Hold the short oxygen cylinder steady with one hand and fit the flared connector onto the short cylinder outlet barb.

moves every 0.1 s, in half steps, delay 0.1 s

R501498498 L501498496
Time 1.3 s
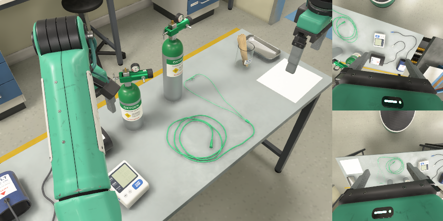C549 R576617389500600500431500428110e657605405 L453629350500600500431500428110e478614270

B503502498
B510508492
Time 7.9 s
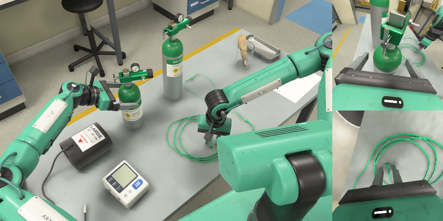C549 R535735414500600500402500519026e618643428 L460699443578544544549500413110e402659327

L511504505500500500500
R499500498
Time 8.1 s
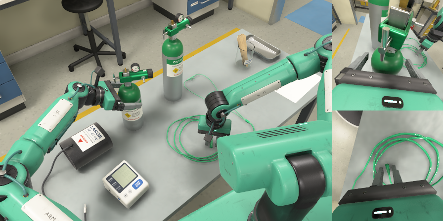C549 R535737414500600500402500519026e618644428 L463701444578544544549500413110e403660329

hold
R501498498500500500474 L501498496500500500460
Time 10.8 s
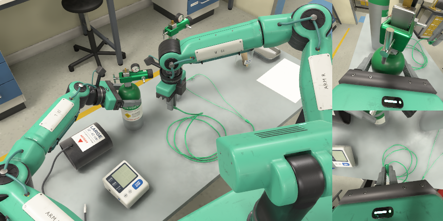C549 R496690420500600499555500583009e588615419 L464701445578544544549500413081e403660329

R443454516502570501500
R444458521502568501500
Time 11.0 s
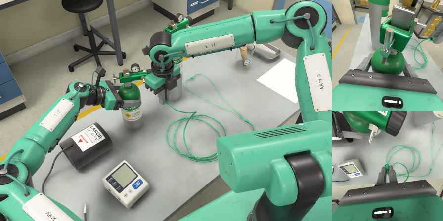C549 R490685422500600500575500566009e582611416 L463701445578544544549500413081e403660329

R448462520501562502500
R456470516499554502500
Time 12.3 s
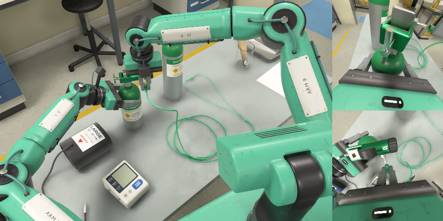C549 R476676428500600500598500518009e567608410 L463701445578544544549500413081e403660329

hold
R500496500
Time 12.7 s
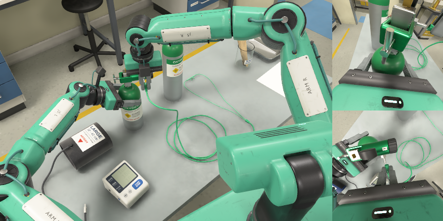C549 R476676428500600500598500518009e567608410 L463701445578544544549500413081e403660329

R499498504
R500498506
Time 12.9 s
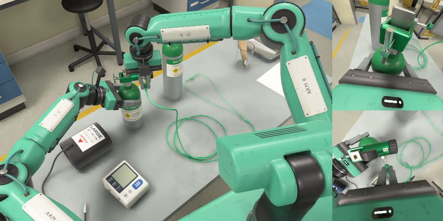C549 R476676429500600500598500518009e566608410 L463701445578544544549500413081e403660329

R500498508
R499498510
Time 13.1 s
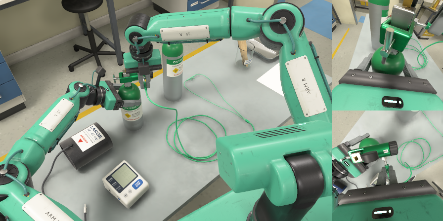C549 R475676430500600500598500518009e566608410 L463701445578544544549500413081e403660329

R499498510 L504500495501502502500
R498498512500500500500 L504500493501504502500
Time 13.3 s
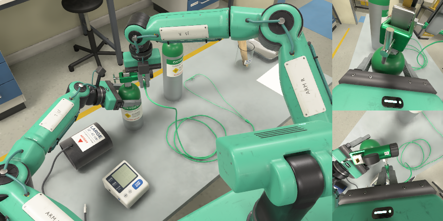C549 R475676431500600500598500518009e566609410 L463701445578544544549500413081e403660329

R498498514 L505500491503506503500
R495498517 L508502488505510504500
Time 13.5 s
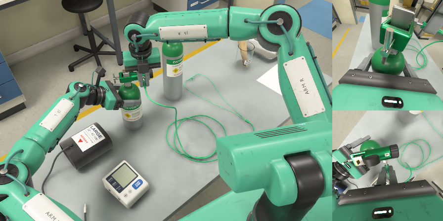C549 R475676432500600499598500518009e565610410 L463701445578544544549500413081e403660329

R492498519 L508502486507512506500
R489500522 L511504483508514507500
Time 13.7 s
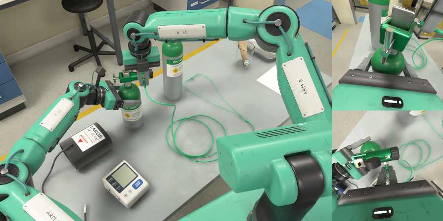C549 R474676433501600498598499518009e564610411 L463701445579544543548500412081e404661330

R489500524 L514504481508514507500
L516504480
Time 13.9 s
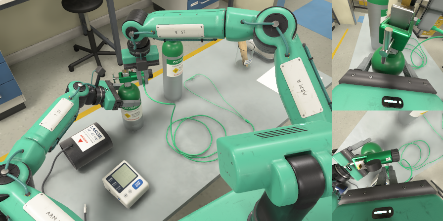C549 R474676434502600498598499518009e563611411 L463701444579544543547501412081e404661330

hold
hold
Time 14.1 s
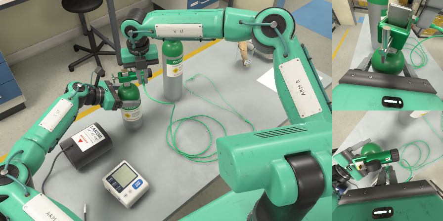C549 R473676434502600497598498519009e562612411 L463701444579544543547502412081e403661330

R497502510 L519502485503508503500
R503502505 L516500490501504502500
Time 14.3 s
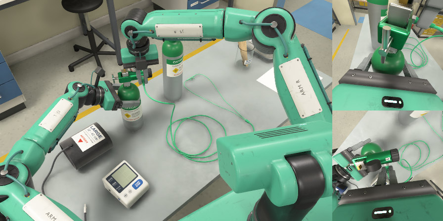C549 R473676434502600498598499519009e562612411 L463701444579544543547502412081e403661329

R506502500 L512498495498500499500
R507500496e505492497 L509496498497498497500
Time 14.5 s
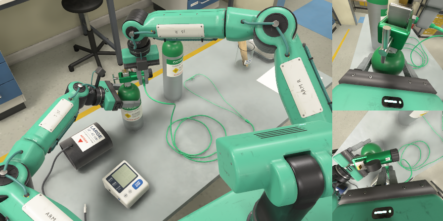C549 R474676434501600499598499518009e563611411 L463701444578544544547503412081e403661329

R505498491 L506494500495496496500
R504498487 L504494499
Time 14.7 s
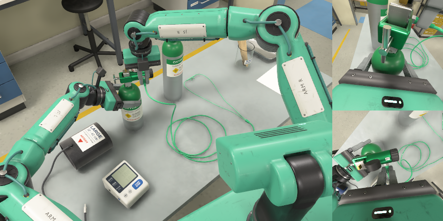C549 R474676434500600500598500518009e564610411 L463701444578544544548503412081e403661329

R504498487
hold
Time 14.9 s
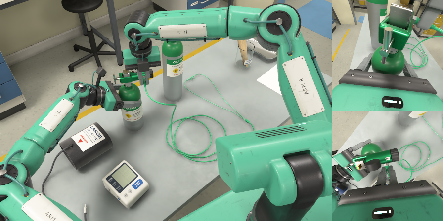C549 R475676433500600500598500518009e565609410 L463701444578545543547502412081e403660329

hold
hold
R501498496498500499531
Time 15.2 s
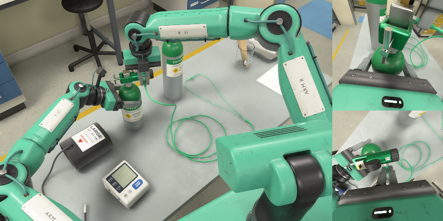C549 R475676433500600501598500518009e565609410 L464701444578545543547503412081e403660329

R502498499 L501496502497496497529
hold
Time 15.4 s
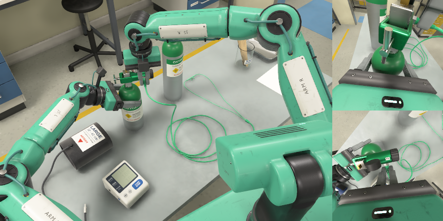C549 R474676433500600500598500518019e565609410 L463701444578544543548502412081e403660329

hold
hold
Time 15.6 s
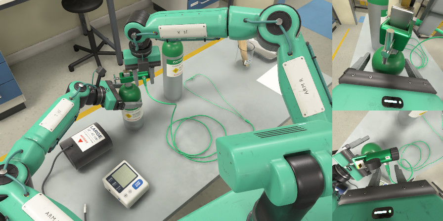C549 R475676433500600500598500518040e565609410 L464701444578544544548501412110e403660329

R500496500 L501498498
R500486500 L492492493
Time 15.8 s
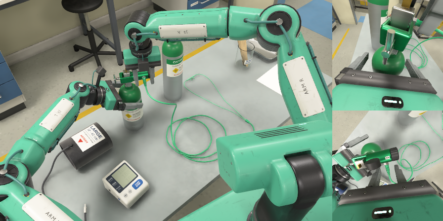C549 R475676433500600500598500518040e565609410 L464701444578544544548501412110e403660329

R503470497 L477484485
R505442491 L454470472e483488472
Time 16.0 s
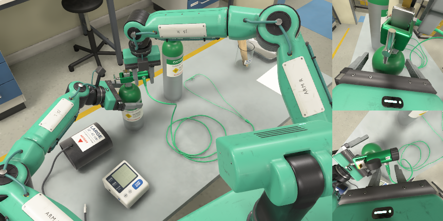C549 R474675434500600500598500518040e564609410 L463700444578544544548500413110e403660329

R505416483 L435460460e478480462
R506404466 L426454453e476478453
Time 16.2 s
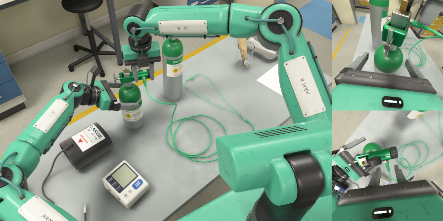C549 R475669433500600500598500518040e565607409 L458698442578544544549501413110e401659325

R509406455 L426454453
R511424455 L442464464
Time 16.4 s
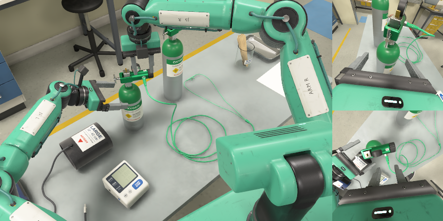C549 R475659430500600500598500518040e566603406 L449693437578544544549501413110e398656320

R508446465 L461476476
R508474481 L483488489
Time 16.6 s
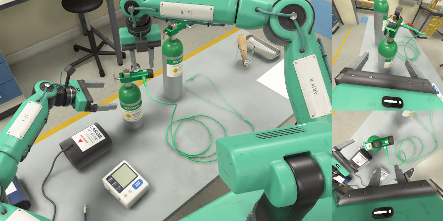C549 R476650425500600500598500518040e567600403 L442689432578544544549501413110e396655315

hold
hold
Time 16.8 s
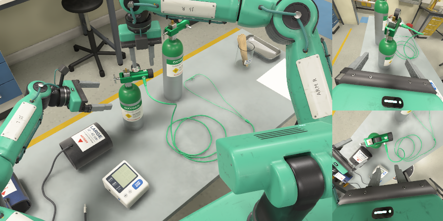C549 R476647422500600500598500518040e567598401 L440687431578544544549501413110e395654314

hold
hold
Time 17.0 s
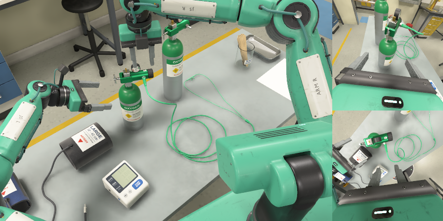C549 R477647423500600500598500518040e568598401 L440687431578544544549500413110e395654314

hold
R502498499
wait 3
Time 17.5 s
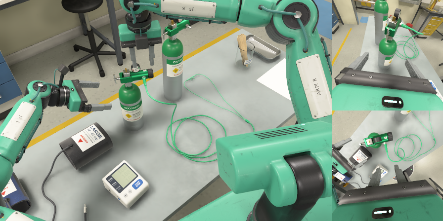C549 R476647422500600500598500518040e567598401 L440687431578544544549500413110e395654313

L504496499
hold
hold
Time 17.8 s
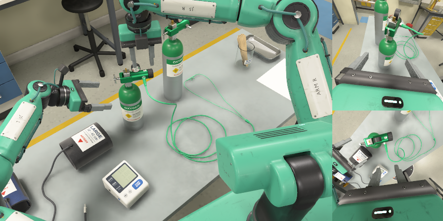C549 R476647422500600500598500518040e567598401 L440687431578544544549500413110e395654313

hold
hold
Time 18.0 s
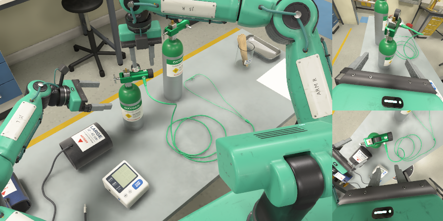C549 R476647422500600500598500518040e567598401 L440687431578544544549500413110e395654314

hold
hold
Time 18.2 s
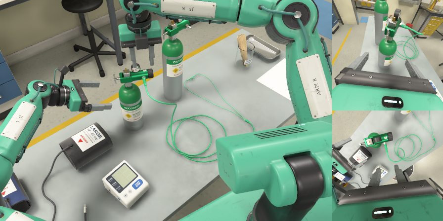C549 R476647422500600500598500518040e567598401 L440687431578544544549500413110e395654314

hold
hold
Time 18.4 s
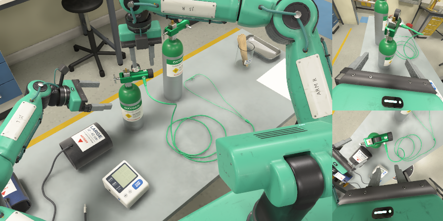C549 R476647422500600500598500518040e567598401 L440687431578544544549500413110e395654314

done
